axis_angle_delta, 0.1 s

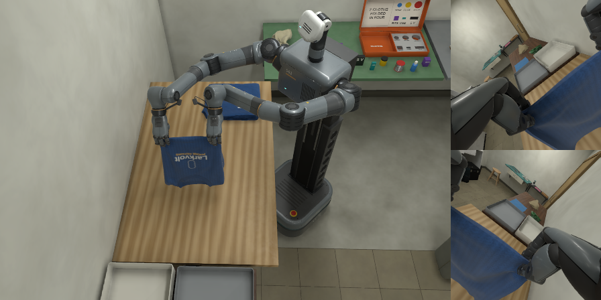R 711 -262 416, 0 0 -100, 69 73 0, 4, tips 16 31 124, 24 51 125, 6 51 125, -13 49 122. L 557 -119 416, -1 1 -100, -69 -72 0, 5, tips 17 -29 124, 24 -51 125, 6 -51 125, -13 -49 122. Base. Camera 1146 707 1758, -36 -46 -81, -74 67 -5

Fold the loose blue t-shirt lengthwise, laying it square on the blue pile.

right position: 0.2 0.0 0.1; gripper: 0.0; thumb: 0.4 3.2 -1.3; index: -0.2 -2.0 -0.9; middle: 0.0 -1.0 -0.5; ring: 0.0 -0.1 0.0
left position: 0.1 0.0 0.1; rotation: 0.06 -0.98 -0.17 0.1; gripper: 0.0; thumb: 0.4 -3.1 -1.2; index: -0.1 2.0 -1.0; middle: 0.0 0.8 -0.5; ring: 0.0 0.1 -0.1
base: -3.2 0.0 0.0
